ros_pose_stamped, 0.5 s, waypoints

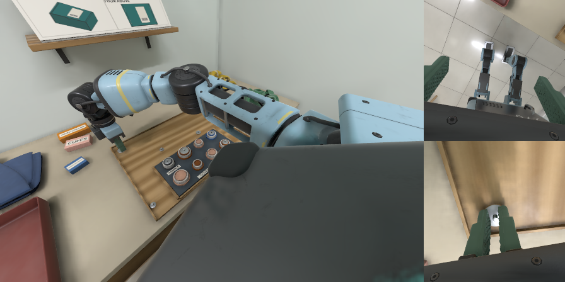R 676 -211 26, 1 1 -100, -98 17 0, 12. L 345 122 320, 0 0 -100, 0 -100 0, 110. Base. Head -60 45. Camera 179 -70 437, 36 -61 -71, -86 -51 0
right_pose: {position: {x: 0.6761, y: -0.2114, z: 0.0258}, orientation: {x: -0.643, y: 0.766, z: 0.004, w: 0.007}}
right_gripper: {position: 0.0120}
left_pose: {position: {x: 0.3446, y: 0.1224, z: 0.3199}, orientation: {x: 1.000, y: 0.000, z: 0.000, w: 0.000}}
left_gripper: {position: 0.1100}
base: {forward: 0.0000, left: 0.0000, turn_left: 0.000}
head: {pan: -1.039, tilt: 0.790}

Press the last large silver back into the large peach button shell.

right_pose: {position: {x: 0.6754, y: -0.2114, z: 0.0360}, orientation: {x: -0.644, y: 0.765, z: 0.000, w: 0.006}}
right_gripper: {position: 0.0000}
left_pose: {position: {x: 0.3446, y: 0.1216, z: 0.3201}, orientation: {x: 1.000, y: 0.000, z: 0.000, w: 0.000}}
head: {pan: -1.039, tilt: 0.788}
